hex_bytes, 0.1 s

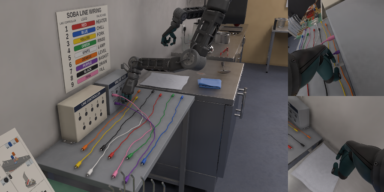R 177 407 1867, 20 98 -5, -95 21 22, 4, tips 17 33 106, 18 61 108, 6 43 74, -10 40 66. L -105 624 1419, -11 97 22, 27 -18 95, 9, tips 18 -30 107, 18 -64 108, 6 -44 71, -10 -40 66. Base. Camera 672, 0 39 92, 100 0 0

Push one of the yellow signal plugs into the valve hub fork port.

800800800800800800F378008008008008008008008008008008008007B286F78180480E804B157FA83680E7F97C2808800800800800800800800800800
